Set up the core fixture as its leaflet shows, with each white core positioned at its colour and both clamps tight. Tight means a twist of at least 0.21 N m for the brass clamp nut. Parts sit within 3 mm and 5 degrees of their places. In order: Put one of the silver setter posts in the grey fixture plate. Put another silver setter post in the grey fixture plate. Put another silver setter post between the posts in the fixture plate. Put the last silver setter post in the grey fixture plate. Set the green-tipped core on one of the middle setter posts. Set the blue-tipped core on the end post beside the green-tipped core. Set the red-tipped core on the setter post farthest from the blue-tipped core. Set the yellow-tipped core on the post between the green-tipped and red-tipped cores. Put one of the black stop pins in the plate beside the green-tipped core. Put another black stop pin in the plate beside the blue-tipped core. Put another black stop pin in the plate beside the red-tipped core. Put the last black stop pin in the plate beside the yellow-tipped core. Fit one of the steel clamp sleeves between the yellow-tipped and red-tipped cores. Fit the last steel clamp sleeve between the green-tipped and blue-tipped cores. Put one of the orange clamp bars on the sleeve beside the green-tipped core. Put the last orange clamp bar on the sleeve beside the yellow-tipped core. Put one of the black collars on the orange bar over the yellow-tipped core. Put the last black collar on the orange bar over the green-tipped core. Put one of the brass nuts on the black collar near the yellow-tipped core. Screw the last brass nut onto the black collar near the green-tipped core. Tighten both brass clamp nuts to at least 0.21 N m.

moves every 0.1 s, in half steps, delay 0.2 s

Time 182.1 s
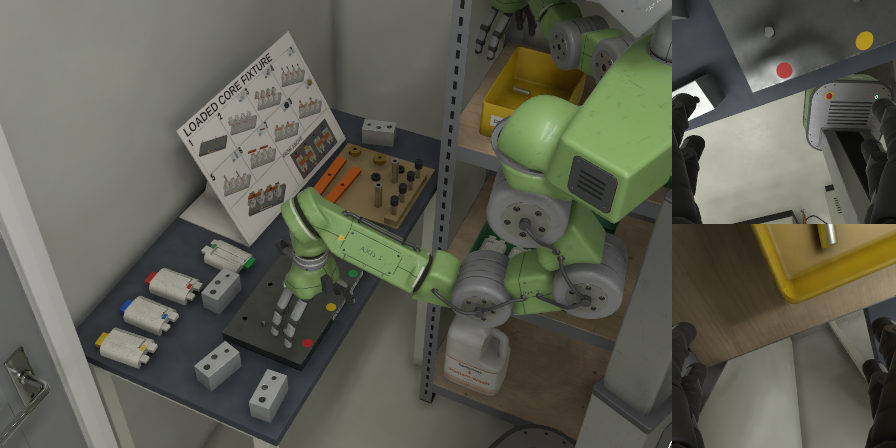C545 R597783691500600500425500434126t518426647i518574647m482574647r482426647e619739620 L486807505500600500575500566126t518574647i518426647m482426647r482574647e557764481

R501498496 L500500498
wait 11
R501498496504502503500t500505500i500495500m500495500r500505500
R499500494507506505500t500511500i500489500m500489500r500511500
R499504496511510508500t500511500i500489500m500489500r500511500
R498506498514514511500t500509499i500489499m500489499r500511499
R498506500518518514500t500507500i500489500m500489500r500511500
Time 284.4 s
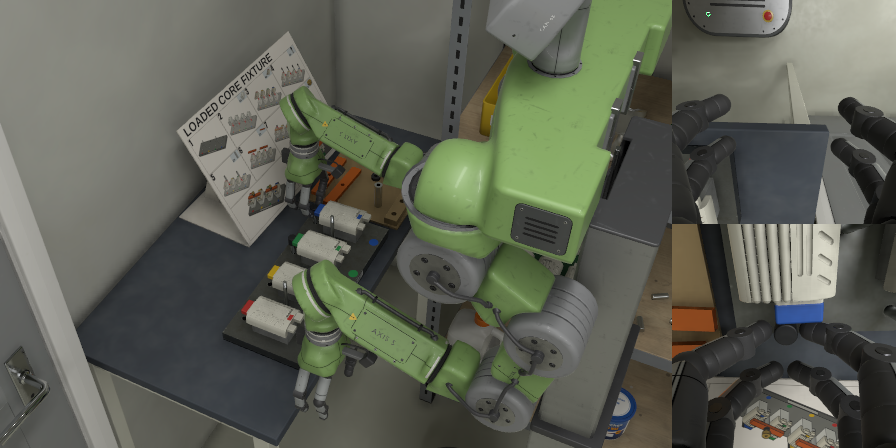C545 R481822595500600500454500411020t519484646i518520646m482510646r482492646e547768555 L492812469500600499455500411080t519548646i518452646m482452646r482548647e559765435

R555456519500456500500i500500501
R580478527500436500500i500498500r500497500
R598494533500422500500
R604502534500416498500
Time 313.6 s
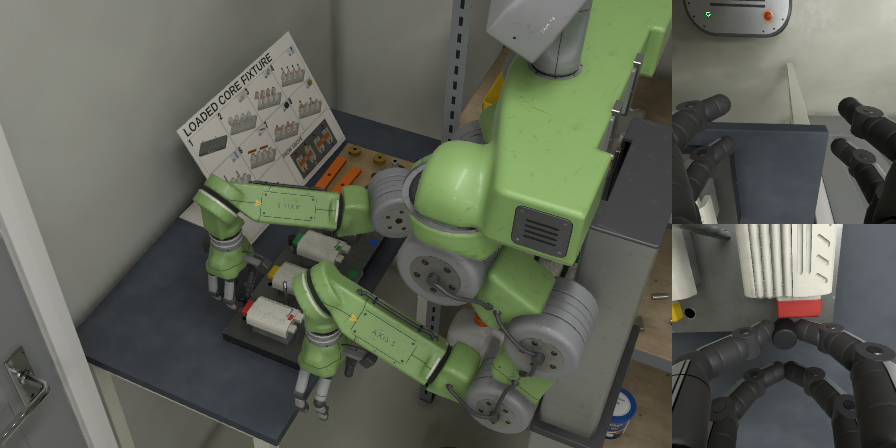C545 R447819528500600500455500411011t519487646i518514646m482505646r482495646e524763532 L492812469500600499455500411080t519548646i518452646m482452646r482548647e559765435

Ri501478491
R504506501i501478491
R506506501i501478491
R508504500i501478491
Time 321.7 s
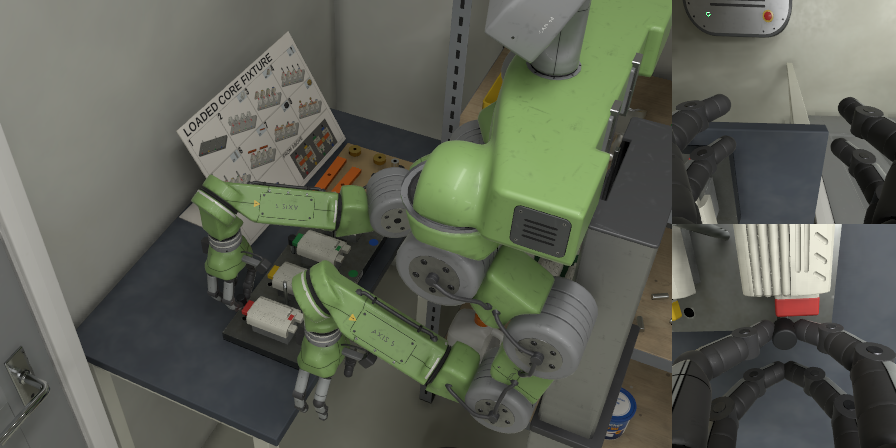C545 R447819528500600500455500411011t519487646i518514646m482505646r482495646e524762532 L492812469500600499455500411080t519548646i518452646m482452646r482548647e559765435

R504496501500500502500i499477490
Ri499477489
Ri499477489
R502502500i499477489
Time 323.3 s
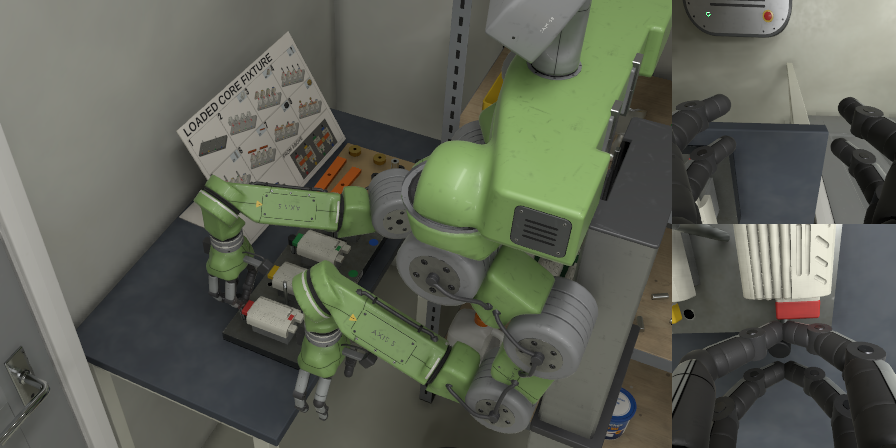C545 R447819528500600500455500411000t519494644i518505643m482505646r482495646e525763532 L492812469500600500455500411080t519548646i518452646m482452646r482548647e559765435

Rt500491503i500511504m500511501r500489501
R504496501t500486502i500516503m500516501r500484501
R504492501t500482501i500517501m500519500r500481500
R504488501t500485500i500513500m500514500r500486500
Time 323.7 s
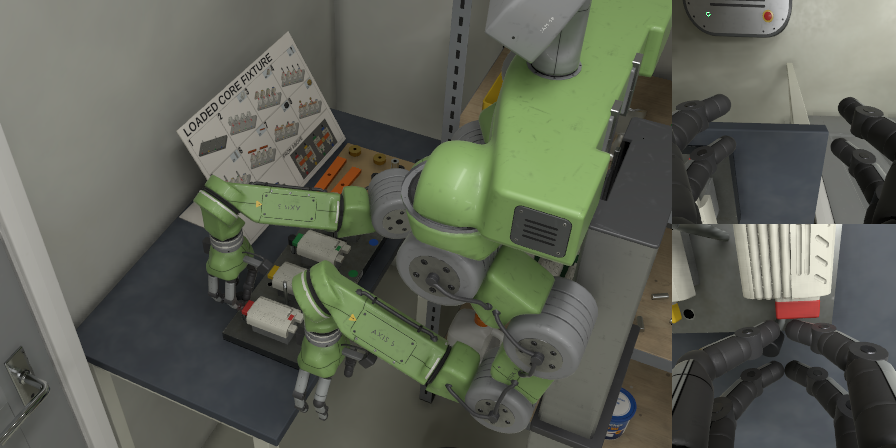C545 R447819528500600500455500411008t519488646i518512646m482510646r482490646e524763532 L492812469501600499455500411080t519548646i518452646m482452646r482548647e559765435

R502486502498500500500t500493500
R501484506493500503500t500499500i500503500r500497500
R500486512489500506500m500501500
R499492518484500507500t500501500
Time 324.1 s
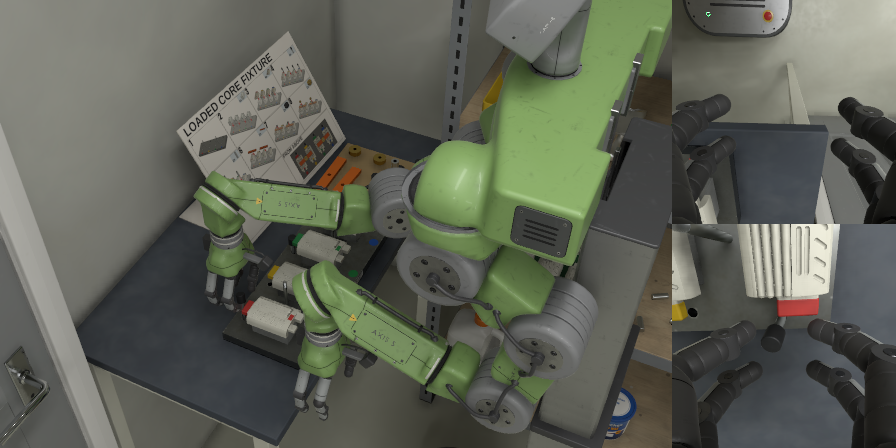C545 R448817528500600499455499411038t519472646i518526647m482526647r482474647e524763532 L492812469500600499455500411080t519548646i518452646m482452646r482548647e559765435

R498498520482500509500t500501500m500499500r500501500
R498498520482500511500
R499498516484500509500
R500498510489500504500
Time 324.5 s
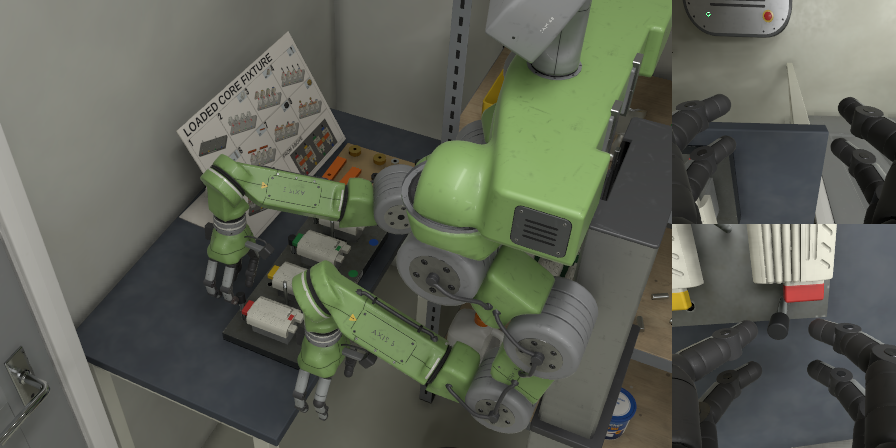C545 R446815531494599488455486412037t519473647i518526647m482527647r482473647e526764536 L492812469501600500455500411080t519548646i518452646m482452646r482548647e559765435

R501500504
hold
hold
hold
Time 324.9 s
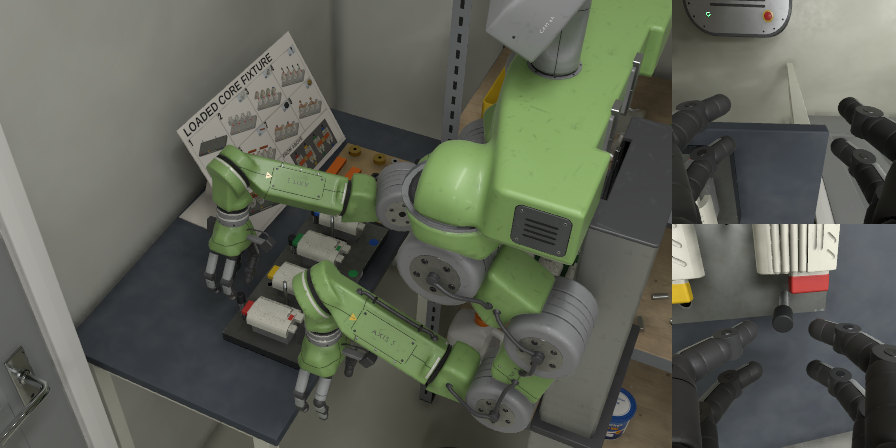C545 R446815533491598481456479413037t519474647i518526647m482526647r482474647e528765539 L492812469500600499455500411080t519548646i518452646m482452646r482548647e559765435

R503512496500500502500t500501500i500499500m500499500r500501500
R503526494t500505500i500495500m500495500r500505500
R503528494
R500520498t500505500i500495500m500495500r500505500
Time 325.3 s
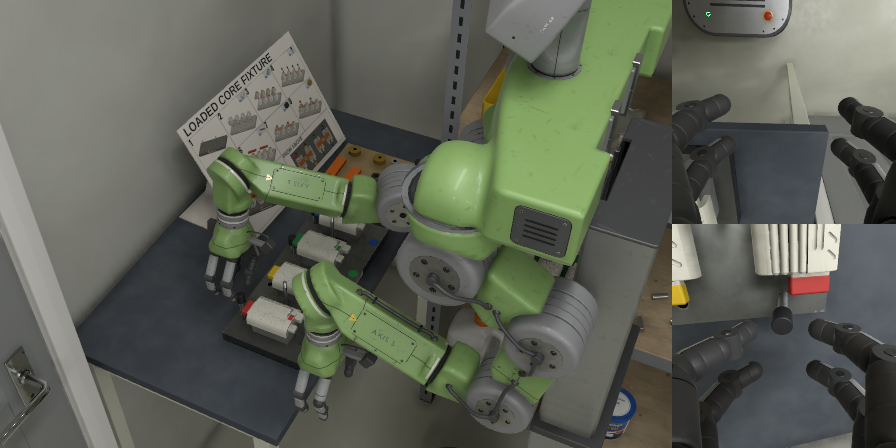C545 R446817532491598481456479413036t519474647i518526647m482526647r482474647e528766539 L492812469500600499455500411080t519548646i518452646m482452646r482548647e559765435

R502512498t500505500i500495500m500495500r500505500
Rt500505500i500495500m500495500r500505500
Rt500505500i500495500m500495500r500505500
Rt500505500i500495500m500495500r500505500
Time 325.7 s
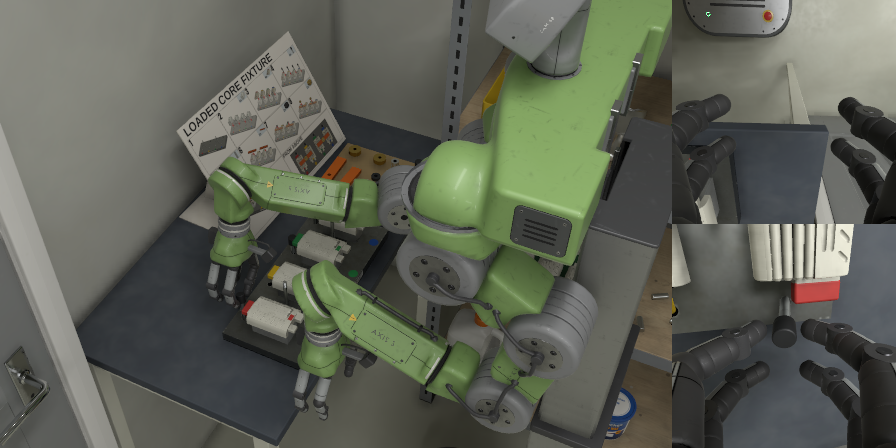C545 R446821532491598481456479413023t519481647i518520647m482519647r482481647e528767538 L492812469500600499455500411080t519548646i518452646m482452646r482548647e559765435

R502498500t500505500i500495500m500495500r500505500
Rt499500500i500499500m500495500r500505500
Rt500499500m500495500r500505500
Ri500500499m500495500r500505500
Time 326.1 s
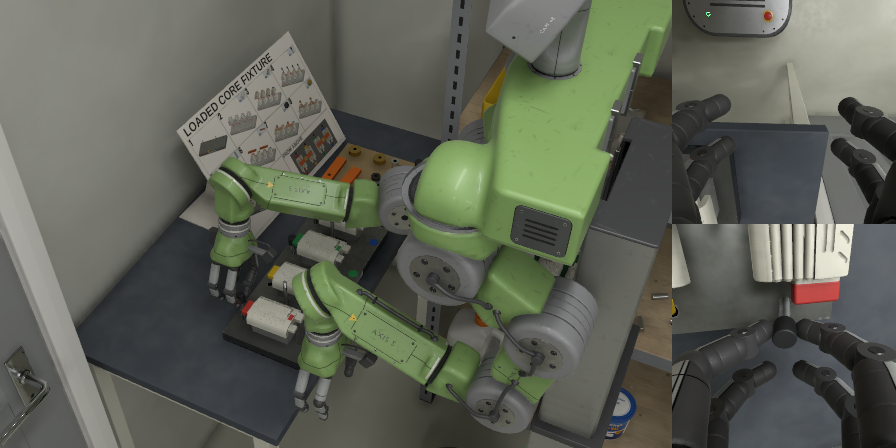C545 R446821532490598481456479413015t519486647i518516647m482514647r482486647e529767538 L492812469500600499455500411080t519548646i518452646m482452646r482548647e559765435

Rm500495500r500505500
Rm500495500r500505500
Rt500503499i500497499m500498499r500502499
Rt500507498i500491498m500493497r500507497
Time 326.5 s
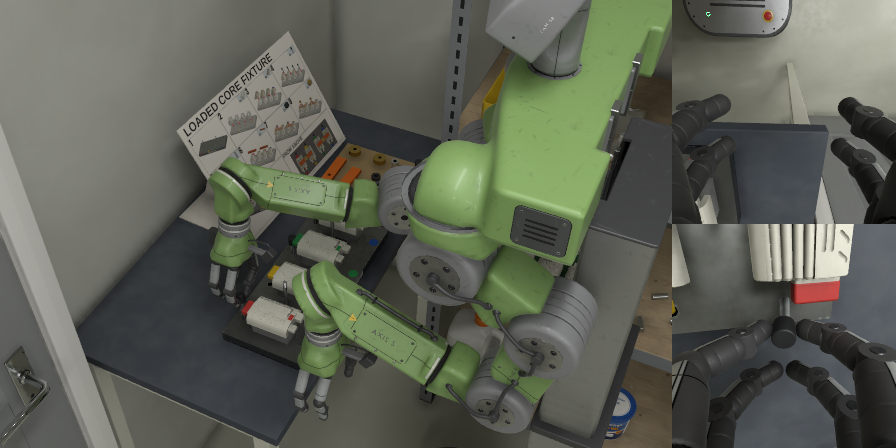C545 R446821532490598481456479413017t519484647i518517647m482508647r482492647e529767538 L492812469500600499455500411080t519548646i518452646m482452646r482548647e559765435

Rt500510496i500486495m500489494r500511494
Rt500510496i500485495m500488494r500512494
Rt500510496m500488494r500512494
hold
R502498498502500500500
R503498496504500499500
R503496493509500496500
R504496489512500492500
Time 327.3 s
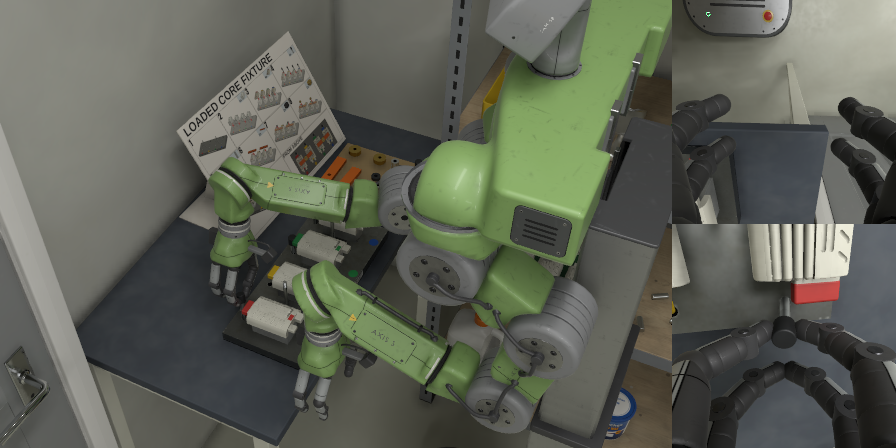C545 R446821532490598482456479413013t519486646i518515647m482506646r482494646e529767538 L492812469500600499455500411080t519548646i518452646m482452646r482548647e559765435

R504496489514500492500
R504496489516500493500
R504496489516500493500
R504498489513500494500
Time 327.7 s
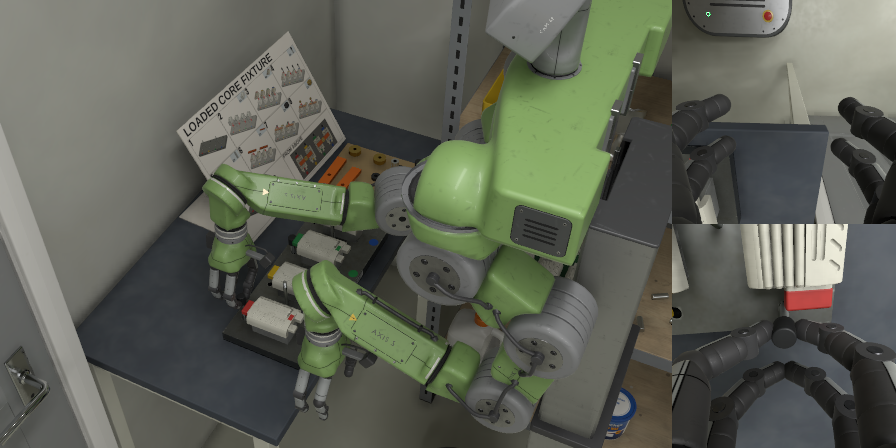C545 R446821530495599489455488412013t519486646i518515647m482506646r482494646e527765536 L492812469500600499455500411080t519548646i518452646m482452646r482548647e559765435

R503498493509500496500
R505498495505500497500
R504498499502500498500
hold
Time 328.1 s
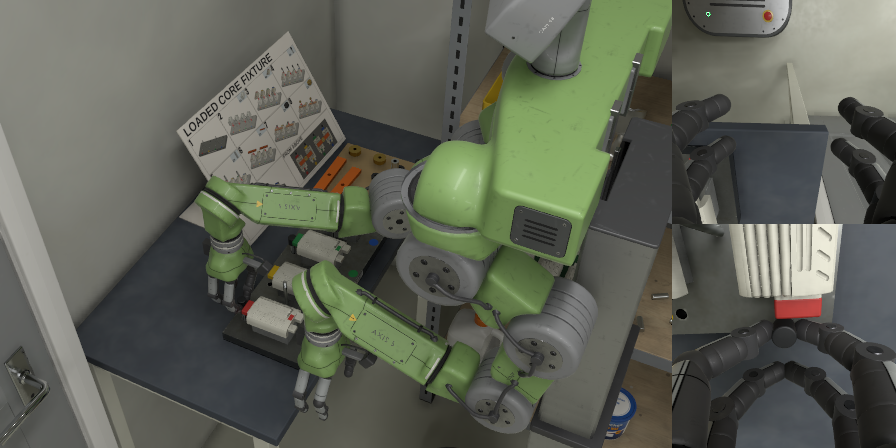C545 R447821528499600499455498411013t519486646i518515647m482506646r482494646e524763532 L492812469500600499455500411080t519548646i518452646m482452646r482548647e559765435

hold
R502500500
R504504501500500498500
R504508501
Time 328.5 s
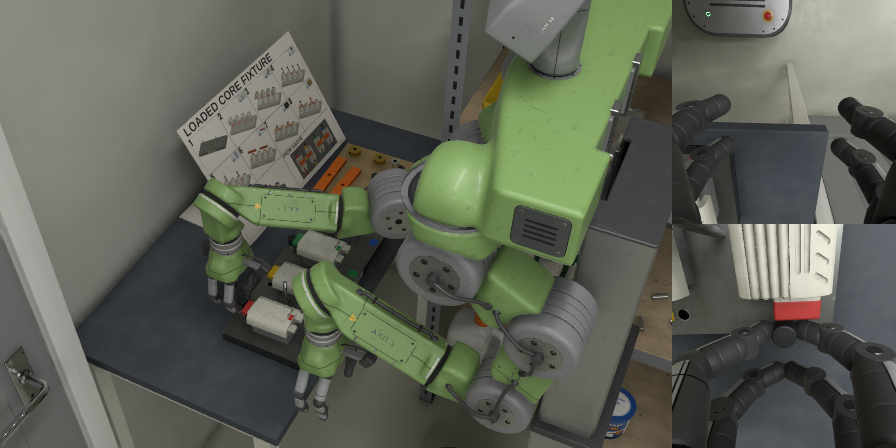C545 R447821528500600500455500411013t519486646i518515647m482506646r482494646e524763532 L492812469500600499455500411080t519548646i518452646m482452646r482548647e559765435

R502508500
R502508500
R502506500
R504506501
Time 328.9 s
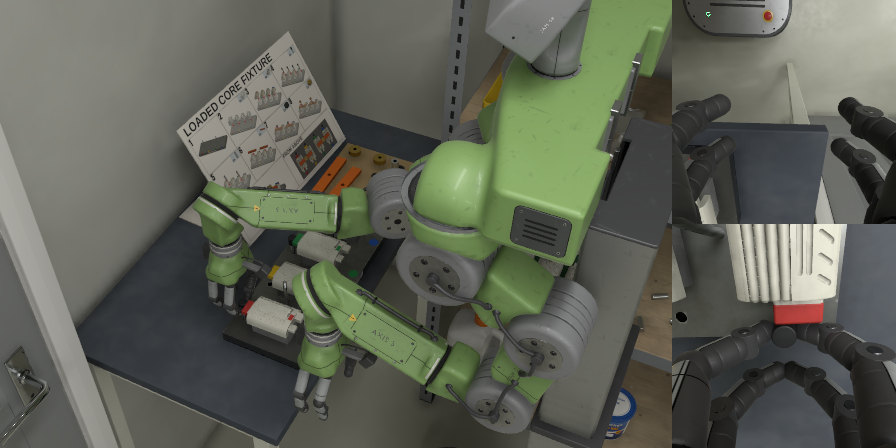C545 R447822528501600500455500411013t519486646i518515647m482506646r482494646e524763532 L492812469500600499455500411080t519548646i518452646m482452646r482548647e559765435

hold
hold
hold
R502500500t500507498i500489496m500491496r500509496
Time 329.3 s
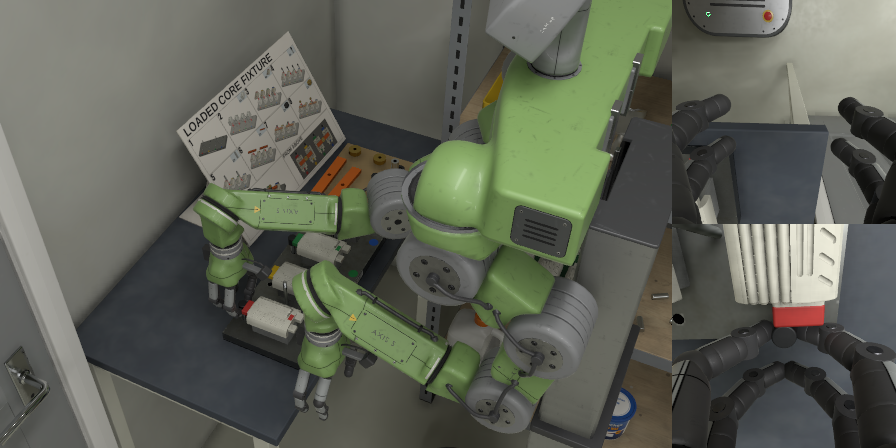C545 R447823528500600500455500411013t519486646i518515647m482506646r482494646e524763532 L492812469500600499455500411080t519548646i518452646m482452646r482548647e559765435

R502498500t500502499i500496499m500497499r500503499
Rt500499500i500501500m500501500r500499500
Rt500499500m500501500r500499500
Rt500498500i500502500m500502500r500498500
R502494500t500498500i500502500m500502500r500498500
R502478500t500495500i500506500m500507500r500493500
R504456501t500491500i500509500m500515500r500485500
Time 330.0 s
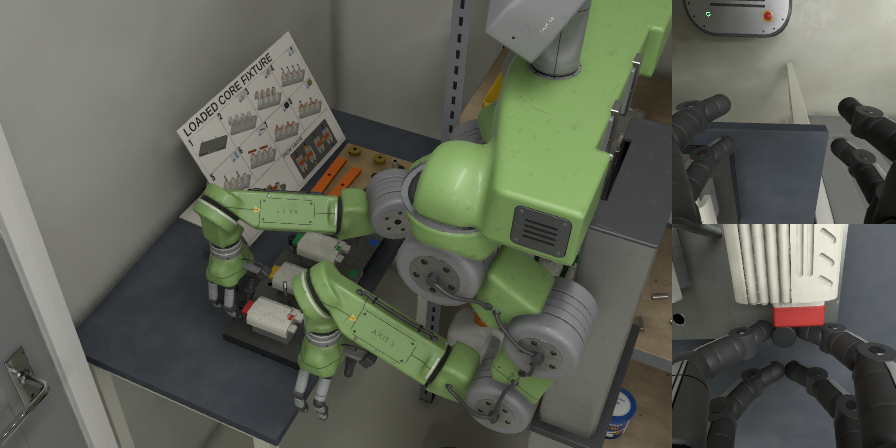C545 R447823528501600500455500411017t519484647i518517647m482508646r482492646e524763532 L492812469500600499455500411080t519548646i518452646m482452646r482548647e559765435

R507430507500498500500t500494500i500506500
R510414520500492500500
R523426549498482498500r500495501
R538452578499474494500m500502501
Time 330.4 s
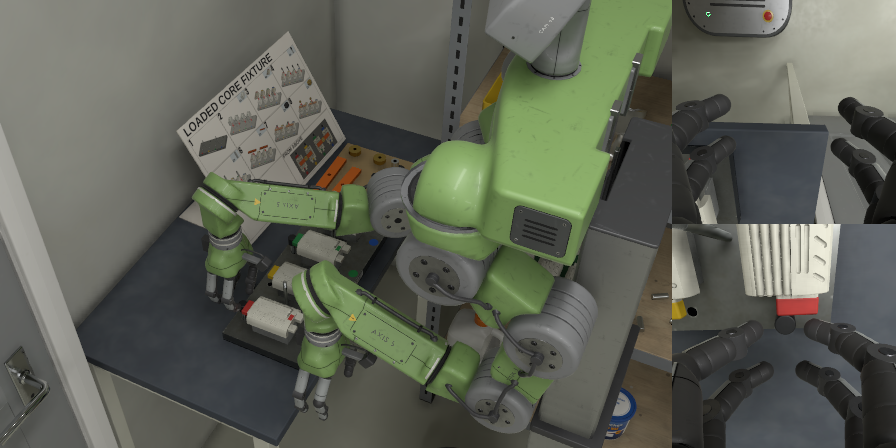C545 R447815528500600500455500411032t519476647i518524647m482519646r482481646e524762532 L492812469501600500455500411080t519548646i518452646m482452646r482548647e559765435

R547478605498466491500
R553492618498460491500
R560500623500458492500
R565502618501456492500
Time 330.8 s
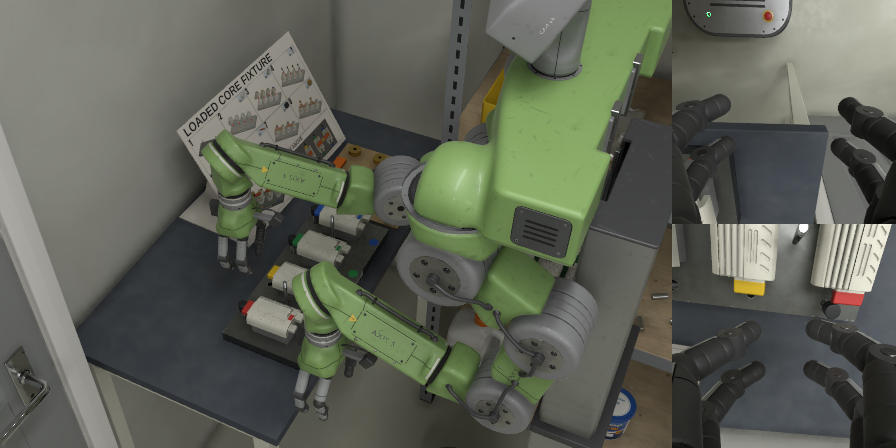C545 R454804543502600499471500404033t519476647i518524647m482524647r482476647e527760538 L492812469501600500455500411080t519548646i518452646m482452646r482548647e559765435

R577506608501456492500
R589508598501456492500
R601510588501456492500
R607512581501456492500
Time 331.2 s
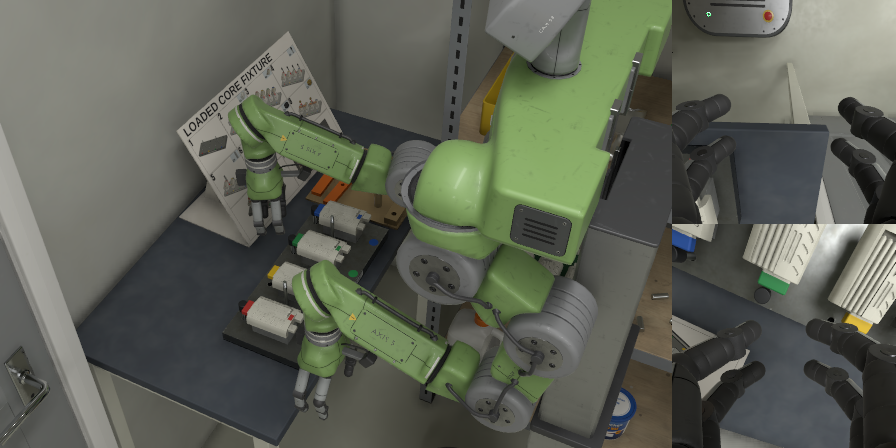C545 R465804565507600500498500400033t519476647i518524647m482524647r482476647e535759547 L492812469501600499455500411080t519548646i518452646m482452646r482548647e559765435

R609514580504456491500
R609514578504454491500
R609514578503454493500
R609514578505456493500
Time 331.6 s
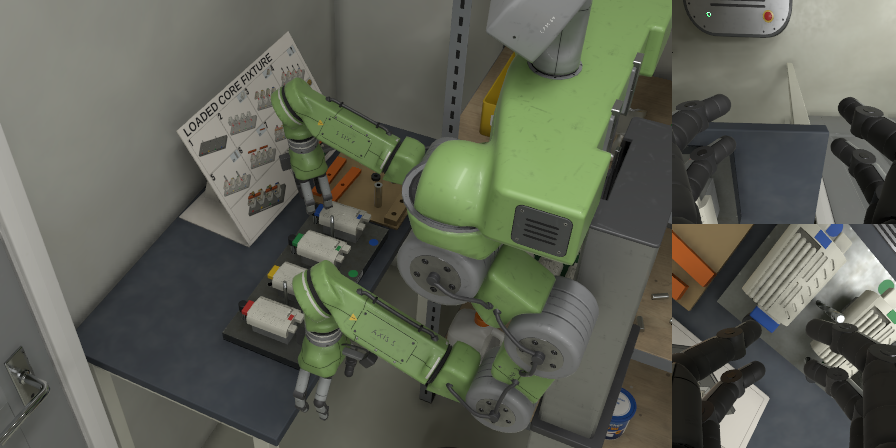C545 R488807585511599504533500406033t519476647i518524647m482524647r482476647e549761550 L492812469501600500455500411080t519548646i518452646m482452646r482548647e559765435

R609512578505456493500
R609512578505456493500
R609514578505456493500
R609514578507456493500e543504486
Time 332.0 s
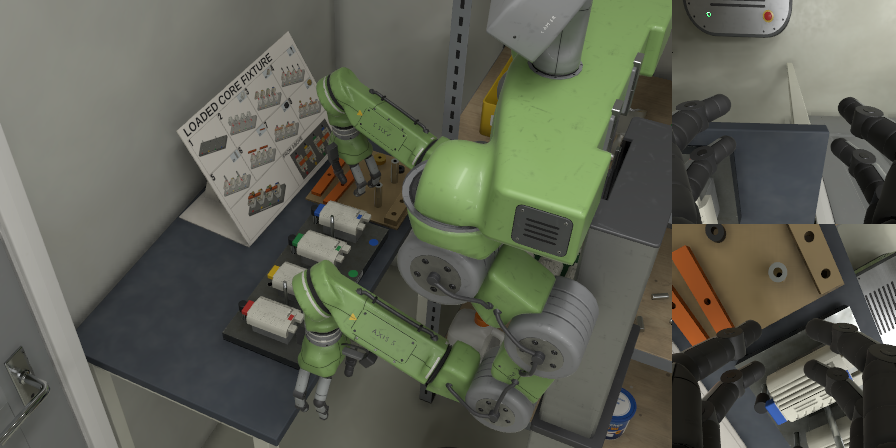C545 R511810602513599510561500421033t519476647i518524647m482524647r482476647e562762549 L492812469501600499455500411080t519548646i518452646m482452646r482548647e559765435

R602514572507458493500e537504487
R588516561507464495500e529508489
R561524542505476497500e518510491
R534526523504486499500
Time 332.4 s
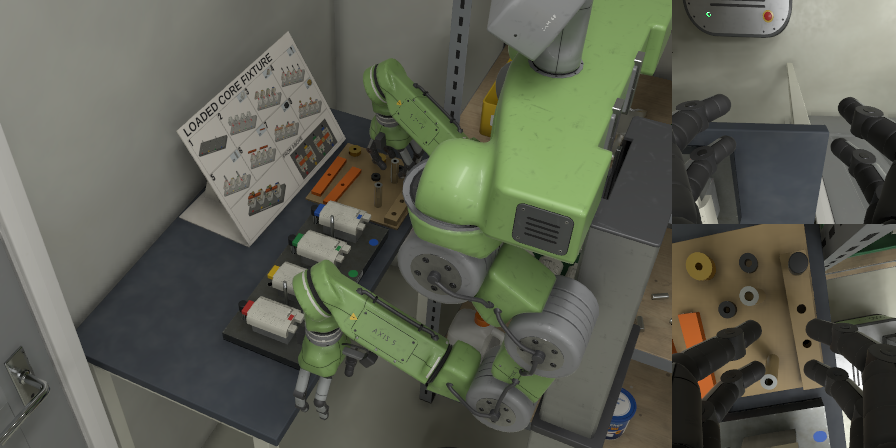C545 R532812618512598518583500444033t519476647i518524647m482524647r482476647e571763547 L492812469500600499455500411080t519548646i518452646m482452646r482548647e559765435

R515518509
hold
hold
hold
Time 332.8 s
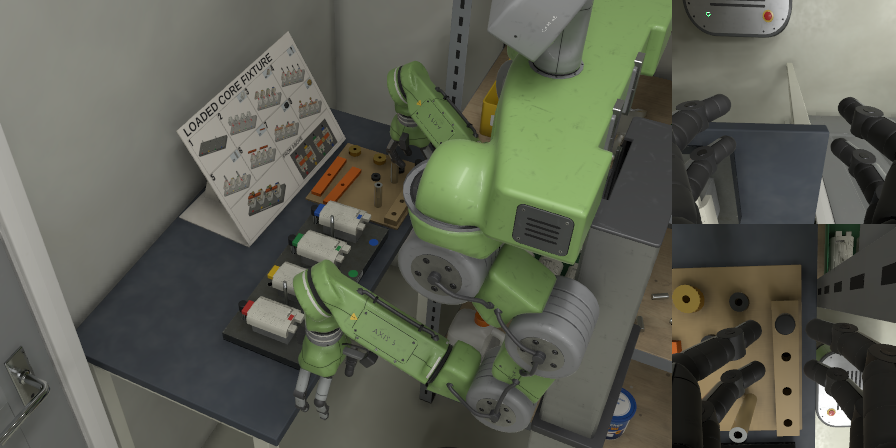C545 R541817624511597521589500454033t519476647i518524647m482524647r482476647e574765546 L492812469500600499455500411080t519548646i518452646m482452646r482548647e559765435

hold
hold
R500500498
R501498496
hold
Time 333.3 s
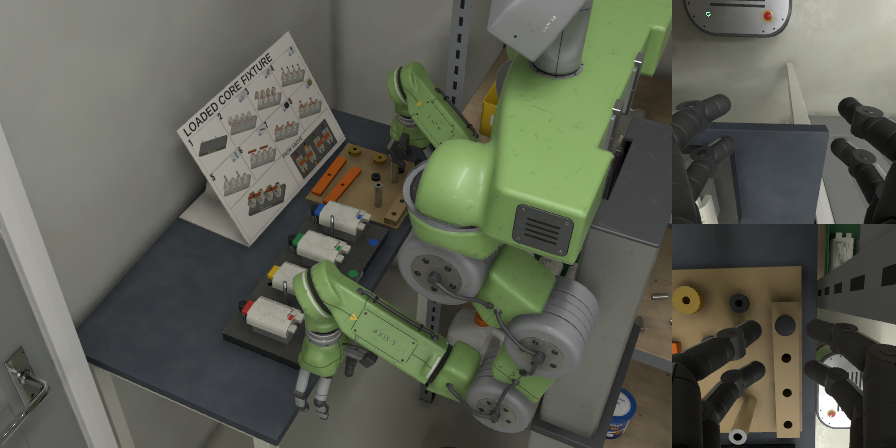C545 R541817624511597522589500454033t519476647i518524647m482524647r482476647e574765545 L492812469500600499455500411080t519548646i518452646m482452646r482548647e559765435

R500498498
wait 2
R502514500t500506500i500494500m500494500r500506500
R504528501
R504530501t500506500i500494500m500494500r500506500
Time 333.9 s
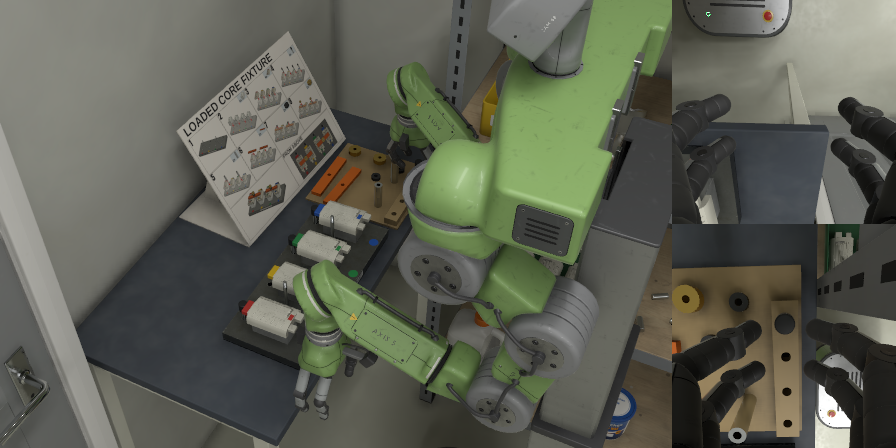C545 R541817624511597522589500454033t519476647i518524647m482524647r482476647e574765545 L492812469500600499455500411080t519548646i518452646m482452646r482548647e559765435

R502522500t500506500i500494500m500494500r500506500
R502512500t500506500i500494500m500494500r500506500
R500504500t500506500i500494500m500494500r500506500
R500500498t500500499i500499499m500494499r500506499
